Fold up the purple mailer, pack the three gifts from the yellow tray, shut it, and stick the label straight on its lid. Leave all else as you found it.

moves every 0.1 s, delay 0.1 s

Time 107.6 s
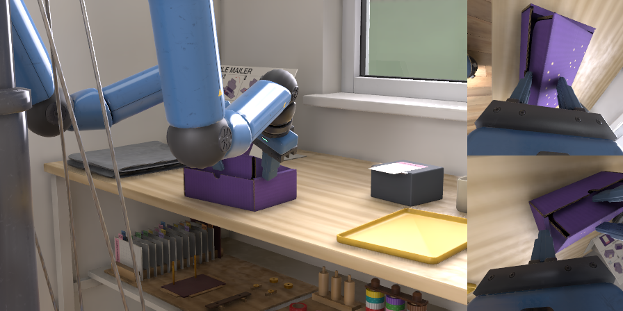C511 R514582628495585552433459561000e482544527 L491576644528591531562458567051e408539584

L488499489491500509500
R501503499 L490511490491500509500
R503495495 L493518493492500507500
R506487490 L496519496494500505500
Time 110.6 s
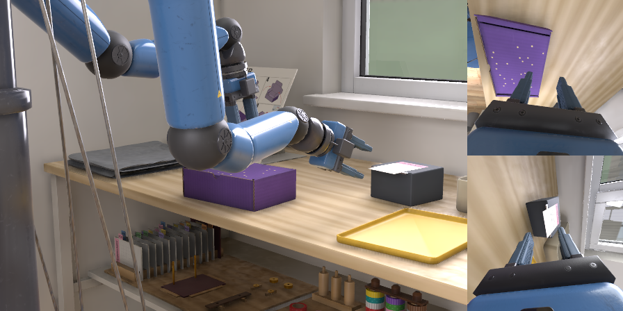C511 R564574626572543555533410528050e483544526 L502563668519598504566485574050e432515613

R506504504
R501500500500500500500
hold
hold
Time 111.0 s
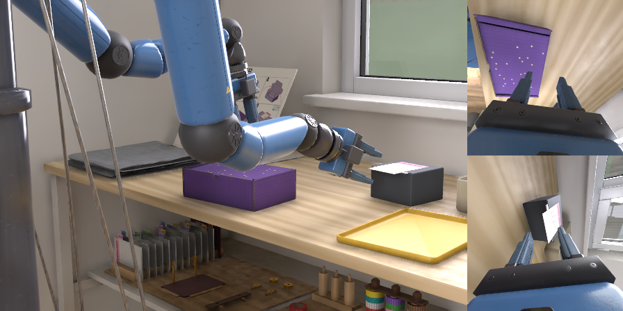C511 R570578630573543553534409525050e486543531 L502564669519598504566485573050e432515613

hold
R508500506 L500500500500500499460
R516500511 L500500500500500499460
R518499512 L500500500500500500460
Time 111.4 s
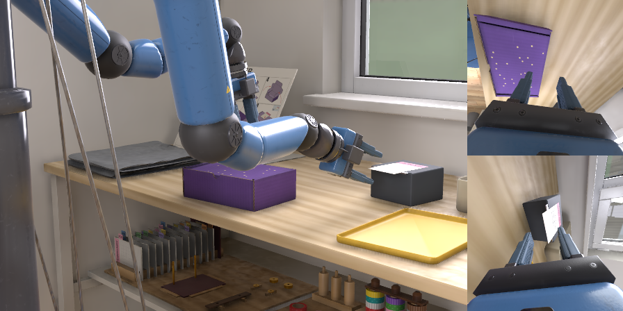C511 R570578630573543553534410525050e487542532 L502563668519598504566484573050e432515613

R515500511500501500500 L500500500500500501460
R509500507 L500500500500500500473
R504500503
hold
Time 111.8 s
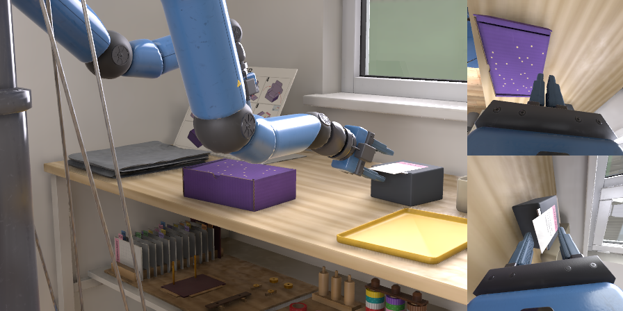C511 R577578635574542553534409525050e491540538 L502564669519598504566484574006e432515613

hold
hold
hold
hold
hold
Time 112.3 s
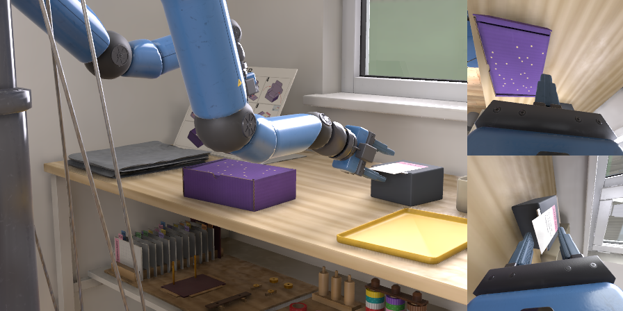C511 R578578636574542553534409525050e492540538 L502564669520598504566484574000e432515613

R500499500500500500460
R500499500500500500460
R500499500500500500460
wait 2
R500500500500500500465
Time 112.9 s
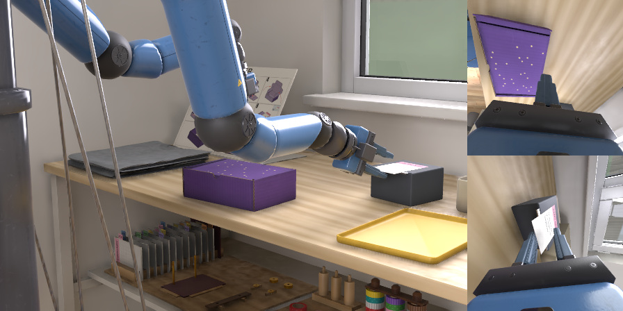C511 R578578636574542553534409525027e492540539 L502564669520598504566484574000e432515613

hold
hold
hold
hold
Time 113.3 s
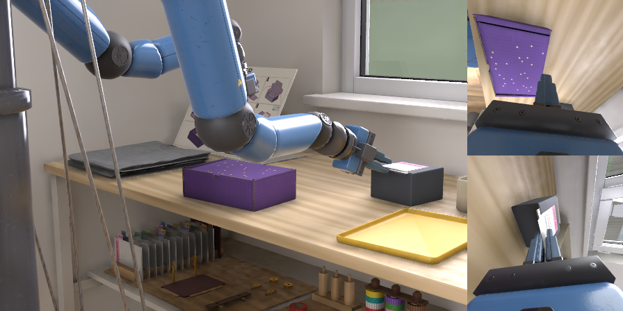C511 R578578636574542553534409525007e492540539 L502564669520598504566484574000e432515613

hold
hold
R499495499
R498485498
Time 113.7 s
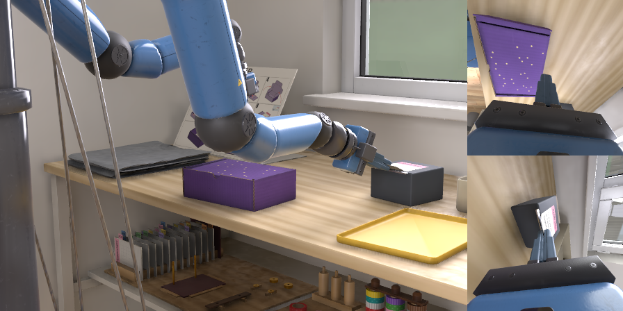C511 R578578636574542552534409525000e492540539 L502564669520598504566484574000e432515613

R497474498
R496468497
R488466497500499500500
R476469499
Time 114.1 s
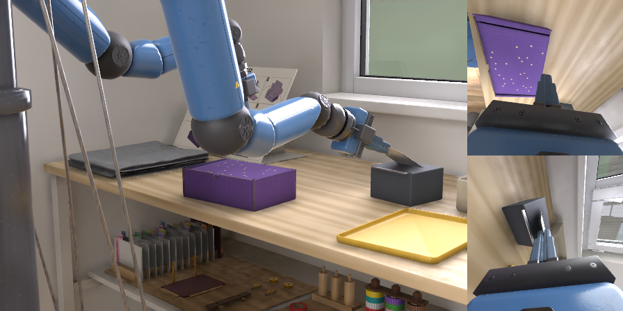C511 R576567635574543553534410525000e490541537 L502564669520598504566484574000e432515613

R463478503500498500500
R451490506500496500500
R444498507501495500500
R442501507501496500500
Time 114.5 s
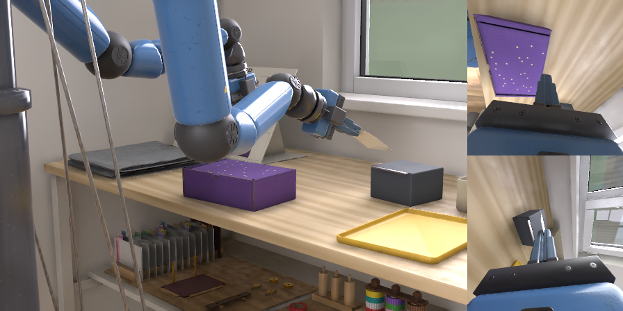C511 R558559636571543556533410527000e484543532 L502564669520598504566484574000e432515613

R442501508500496500500
R442500508500495500500
R442501508500495500500
R442501508500495500500
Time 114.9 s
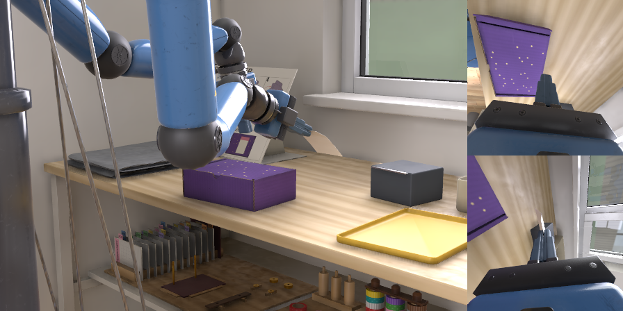C511 R532559639567543561532410529000e478544526 L502564669520598504566484574000e432515613

R442501508500495500500
R442501508500495500500
R449503507500496500500
R460506506500497500500
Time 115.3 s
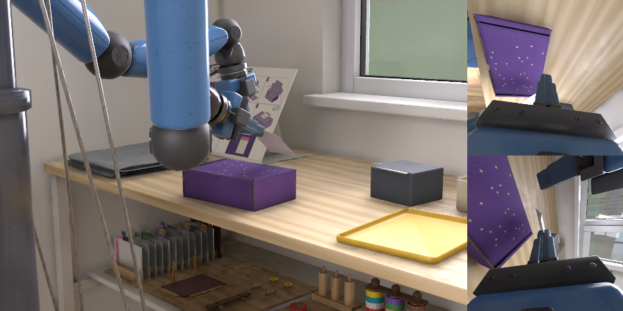C511 R506560642563542566529409531000e475544524 L502564669520598504566484574000e432515613

R475506504500498500500
R489503502
R497501501
R499500500
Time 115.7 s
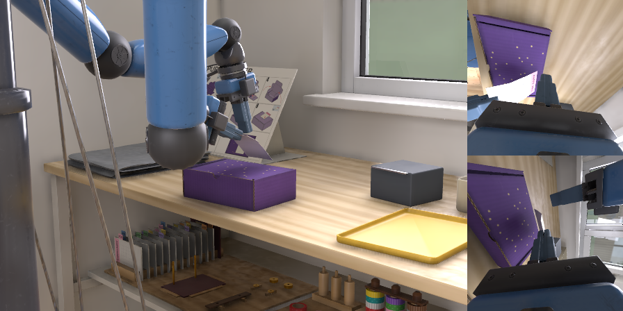C511 R497562644561542567528409531000e473544526 L502564669520598504566484574000e432515613

hold
hold
R500500500
R500505500
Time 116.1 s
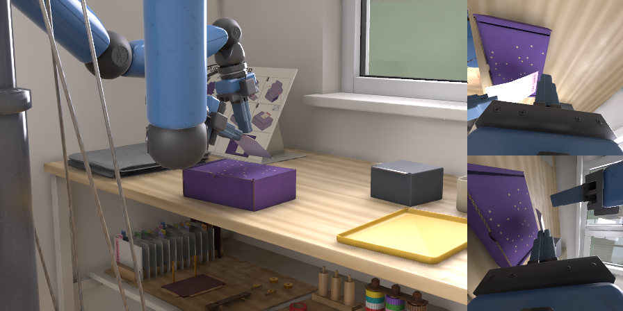C511 R496562644561542567529409531000e473544526 L502564669520598504566484574000e432515613

R499514500500499500500
R498519498
R497519496
R496517495 L504504493
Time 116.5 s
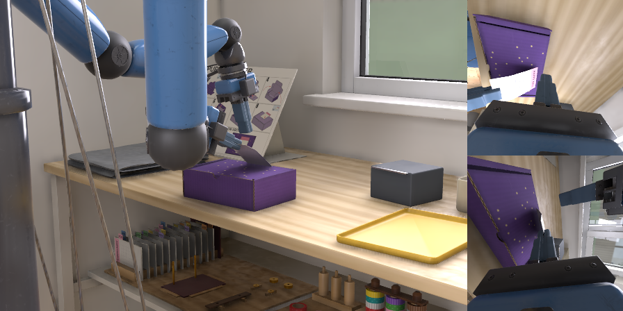C511 R496568643561542567528409531000e473544525 L502564669520598504566484574000e432515613

R495516495 L511513483
R495517495 L517521475
R497516495 L520526471
R498512497 L516526476
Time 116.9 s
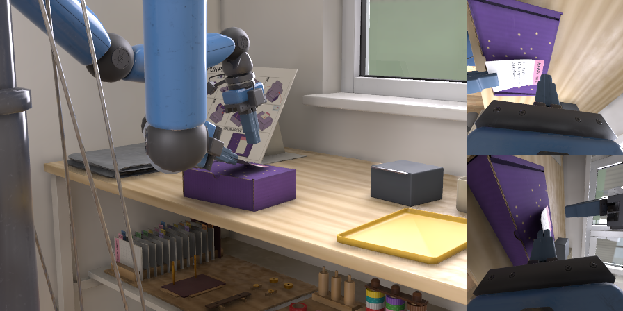C511 R494575642561542567528409531000e473544523 L506569662520598504566484573000e433516609

R498507499 L508523487
L503518496500500500500
R499500500 L500513500
L500508501
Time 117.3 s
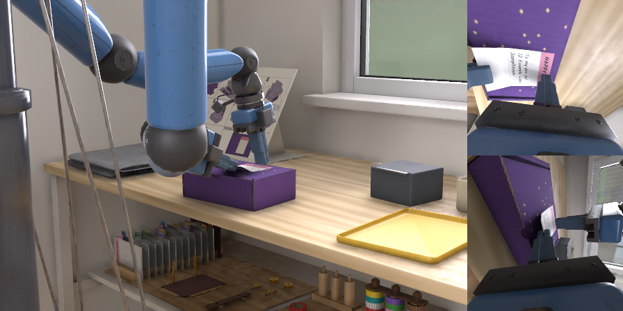C511 R494578641561542567528409531000e473544523 L511580655519598503566485574000e435516606

L499505500
L500504500
hold
hold
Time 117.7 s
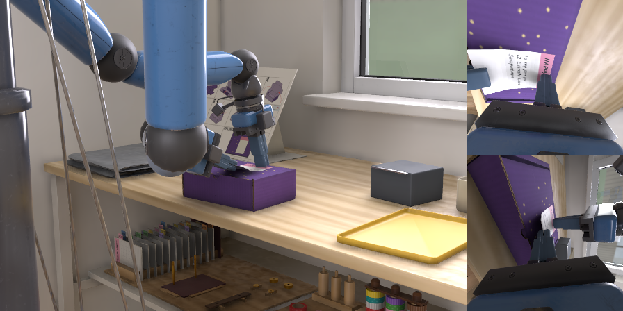C511 R493578641561542568528409531000e473544523 L511581655519598504566484573000e436516606

R500501500500500501514
hold
R500500500
R500500500500500500500
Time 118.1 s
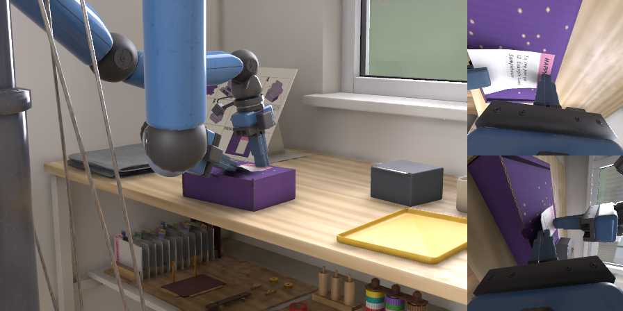C511 R493578641560542567528409531000e473544523 L511581655519598504566484573000e436516606

hold
R500500500
R499499499
R495496495
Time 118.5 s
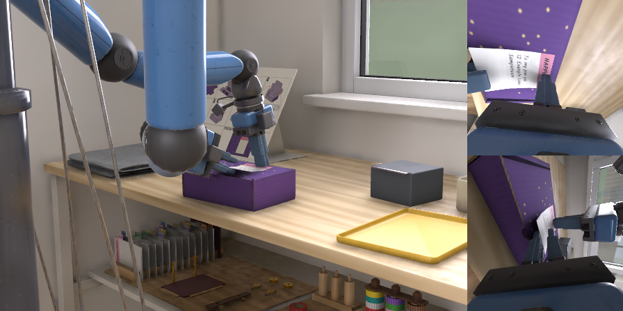C511 R493578640561542567528409531014e473544523 L511581655519598504566484573000e436516606

R492491488499500501500
R497486478495500505500
R506481469490500509500 L499502500
R519479462486500512500 L496496496
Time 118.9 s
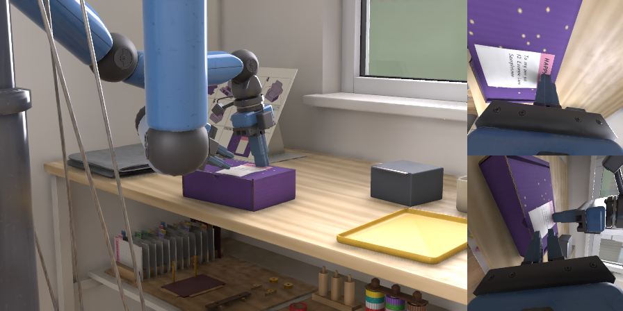C511 R491573633558549565533413536014e474545518 L511581655519598504566484573000e436516606

R528479459484500514500 L491490491
R527481463486500512500 L486492485
R521485470490500509500 L483500482
R512491482494501505500 L488509488
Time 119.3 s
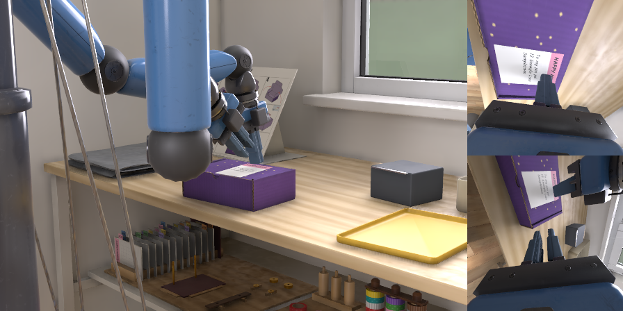C511 R502565616546571553547430553014e475545509 L507579651519598504566484573000e431522603

R505497494 L496512496
R502500500 L500508500
L500503499
L497497496
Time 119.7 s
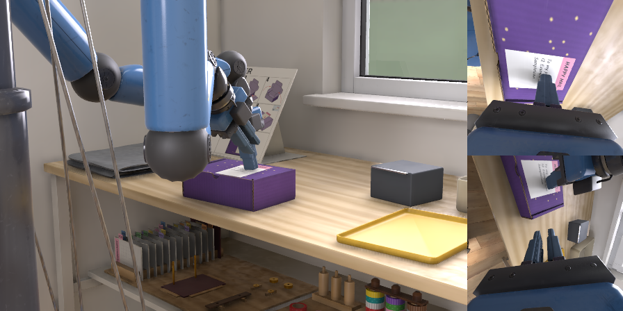C511 R504563613545574550550433555014e475545508 L504582648520598504566484573000e428525600

L492490491
L487492485
L484499482
L488507487
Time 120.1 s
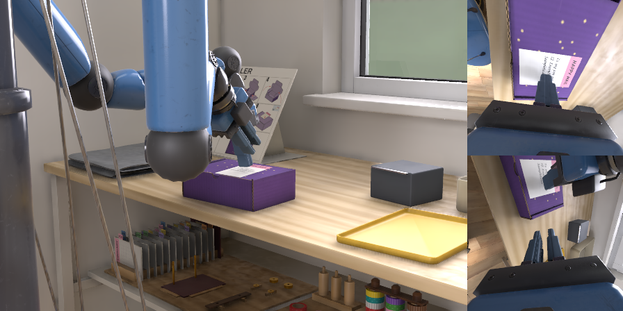C511 R504563614545574550550433555014e475545508 L501579645519598504566484574000e425529597

L495510495
L500508500
L501505501
hold
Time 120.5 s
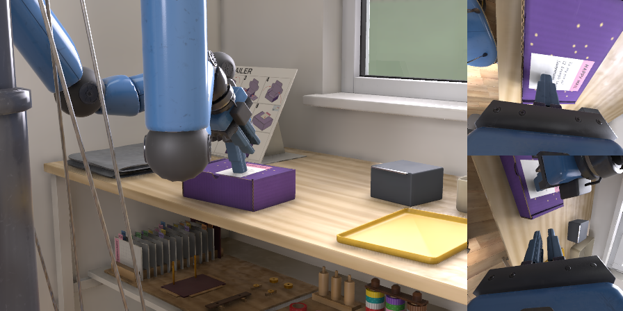C511 R504563613545574550550433555014e475545508 L498582641519598504566484573000e421531594

hold
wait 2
R501501501
hold
R501500501
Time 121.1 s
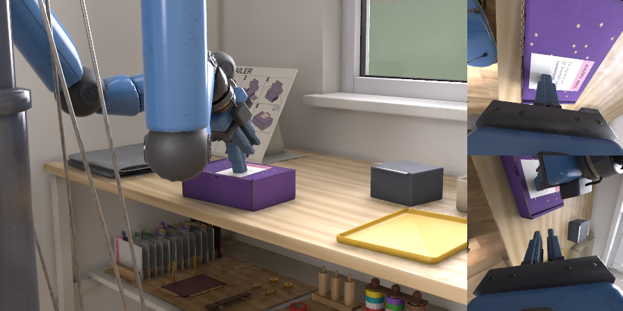C511 R504563613545574550550433555014e475545508 L498582641519598504566484573000e421531594

hold
hold
R501500501500500500540 L500490500500500500540
R501500501500500500540 L499475501500500500540
R500500500500500500540 L494462506500500500540
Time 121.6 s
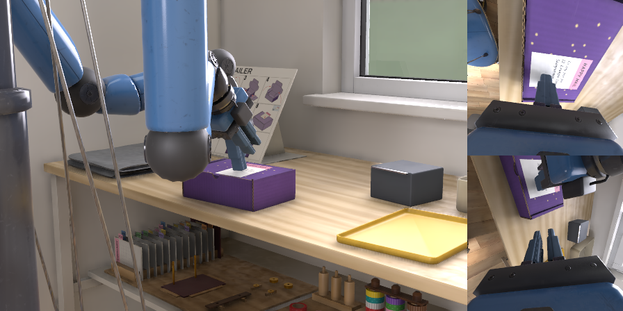C511 R505563614545574550550433555014e475545509 L498579641519598504566484573000e421531594

R499500499500500500540 L485458511500500500540
R499499499500500500535 L474465517500500500540
L466475522499500500540
R500500501 L468482521499500500530
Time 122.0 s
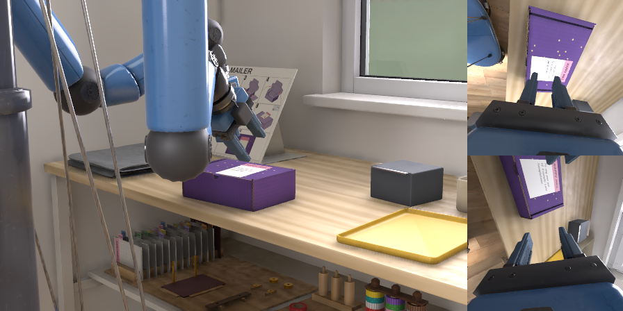C511 R505563613545574550550433555054e475545508 L492564646519598504566484573030e420531597

L476487517
L487492510
L495497503
L499499500
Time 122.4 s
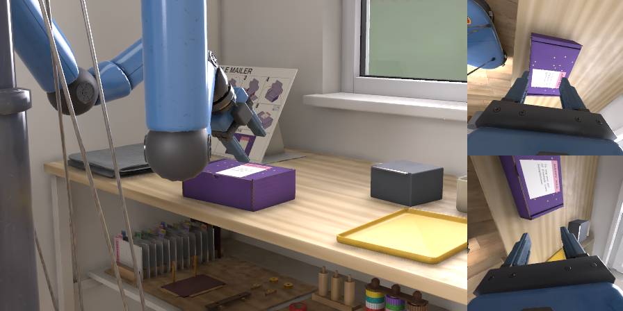C511 R504563614545574550550433555060e475545509 L481558653520598503566484574060e416531600

hold
hold
hold
hold
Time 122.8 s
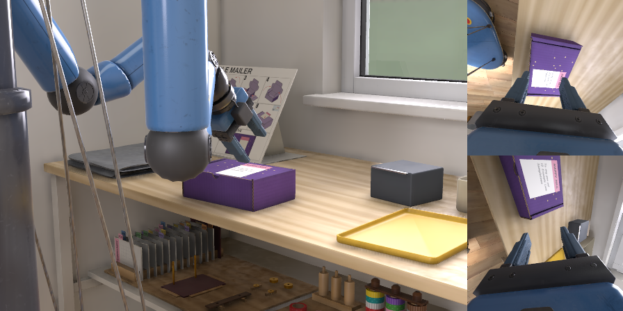C511 R505563614545574550550433555060e475545509 L480558653519598503566484574060e416531600

hold
R499499499
hold
hold
hold
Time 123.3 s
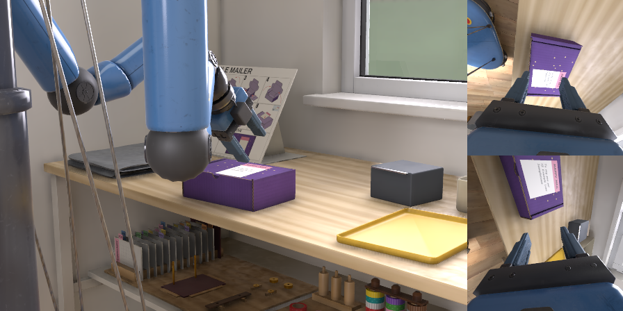C511 R504563614545574550550433555060e475545509 L480558653519598503566484574060e416531600

hold
hold
R500500499
hold
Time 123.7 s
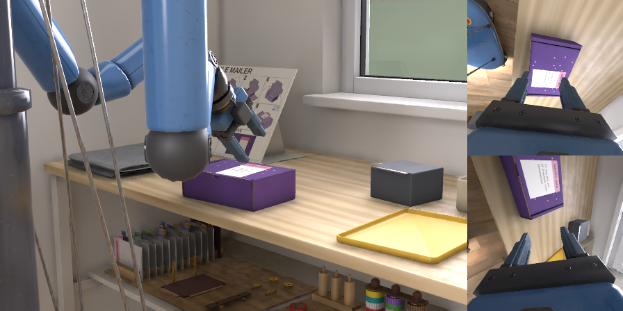C511 R504563614545574550550433555060e475545509 L480558653519598503566484574060e416531600

hold
hold
hold
hold
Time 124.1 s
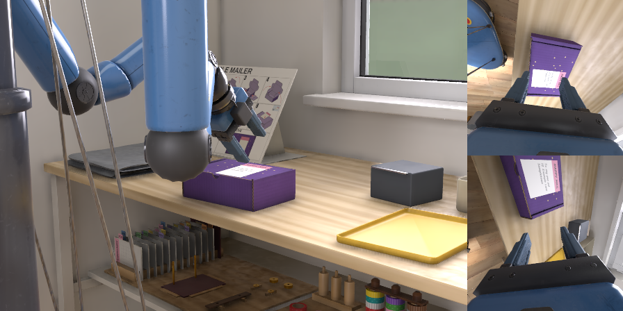C511 R504563613545574550550433555060e475545508 L480558653519598503566484574060e416531600

done
